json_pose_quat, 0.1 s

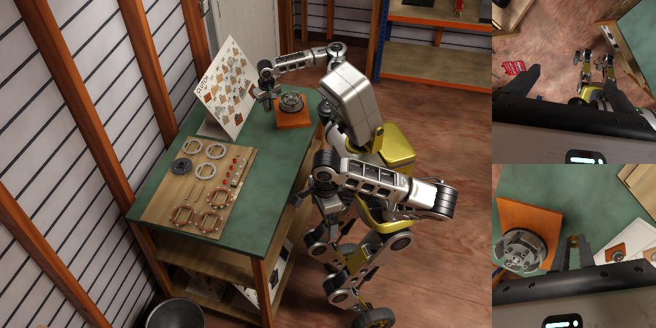R 206 -537 131, 0 1 -100, 96 28 0, 16. L 283 288 466, 0 0 -100, 0 -100 0, 110. Base. Camera 573 967 1527, -10 -66 -75, -96 26 -10
{"right": {"position": [0.206, -0.537, 0.131], "rotation": [0.002, -0.601, -0.799, -0.002], "gripper": 0.016}, "left": {"position": [0.283, 0.288, 0.466], "rotation": [0.000, -1.000, 0.000, 0.000], "gripper": 0.110}, "base": [0.000, 0.000, 0.000]}

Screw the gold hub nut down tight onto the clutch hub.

{"right": {"position": [0.159, -0.559, 0.146], "rotation": [0.002, -0.573, -0.820, -0.001], "gripper": 0.000}, "left": {"position": [0.283, 0.287, 0.466]}}
